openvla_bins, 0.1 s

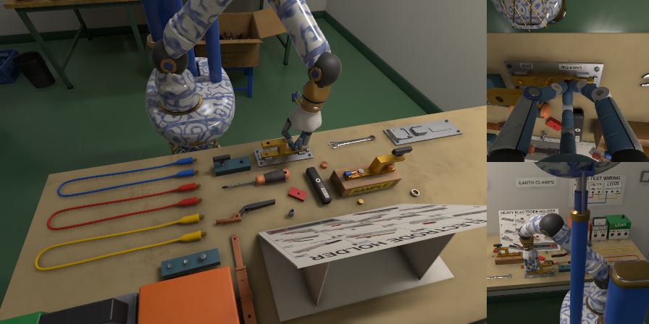R 164 -55 734, -10 63 77, 95 29 -12, 3, tips 0 -10 146, 9 5 147, -8 4 146. Base. Camera 583, 1 -62 -78

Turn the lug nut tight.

128 129 130 125 161 159 6 128 128 128 128 128 128 128 128 128 128 128 128
